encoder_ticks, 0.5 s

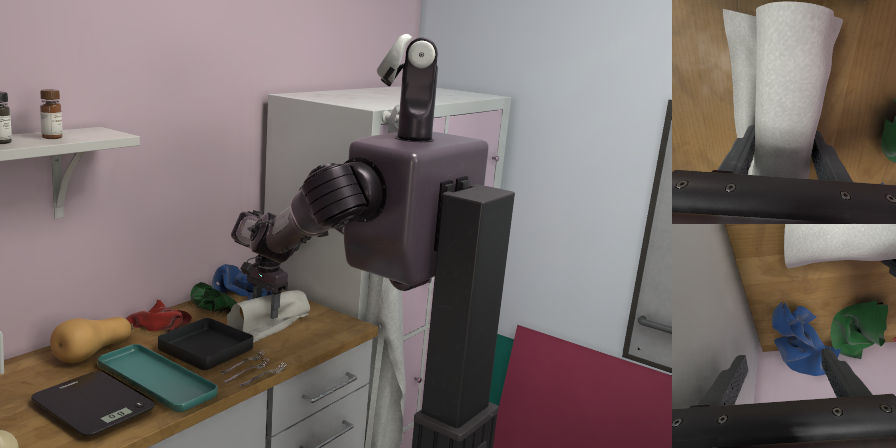R joints 17 0 2 97 -5 -86 2, 619 -236 1043, 47 0 -88, 0 100 0, 80. L joints 54 -16 -41 29 -67 -64 12, 542 -83 920, 2 0 -100, 100 0 2, 55. Torso joints 882. Base. Camera -764 1255 1708, 60 -75 -27, -77 -64 6
2246,2049,2074,3147,1993,1074,2075,80,2659,1869,1576,2379,1290,1318,2189,55,882,0,0,2048

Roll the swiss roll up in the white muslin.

2246,2049,2074,3147,1993,1074,2075,80,2637,1877,1567,2401,1287,1322,2199,53,882,0,0,2048
